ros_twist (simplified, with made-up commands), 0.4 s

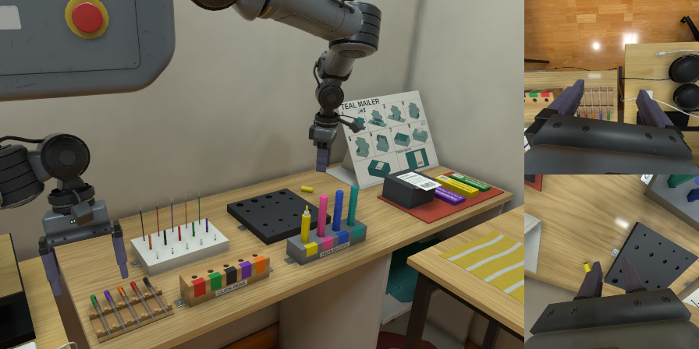R 328 -674 143, 0 0 -100, -72 69 0, 36. L -11 -12 170, -23 -6 -97, 4 100 -7, 94. Base. Camera -661 -22 624, 83 -38 -40, -41 -91 2

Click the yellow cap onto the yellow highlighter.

right_twist: {linear: {x: 0.009, y: 0.002, z: -0.014}, angular: {x: 0.01, y: 0.01, z: -0.03}}
right_gripper: {position: 0.036}
left_twist: {linear: {x: 0.000, y: 0.000, z: 0.000}, angular: {x: 0.00, y: 0.00, z: 0.00}}
left_gripper: {position: 0.094}
cmd_vel: {linear: {x: 0.000, y: 0.000}, angular: {z: 0.000}}
